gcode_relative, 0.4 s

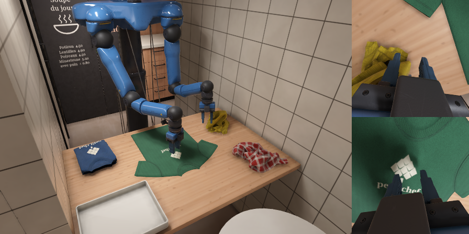R 553 -14 58, 0 0 -100, 45 -90 0, 40. L 439 279 89, 15 0 -99, -61 -78 -9, 40. Base. Camera 1377 -459 829, -75 41 -52, 47 88 1

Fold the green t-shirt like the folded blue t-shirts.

T1 G91 G1 X18.9 Y-28.4 Z-4.0 A0.1 B0.1 C15.9 S40.1
T2 G91 G1 X46.9 Y-37.6 Z-7.7 A0.9 B1.0 C-12.3 S40.5
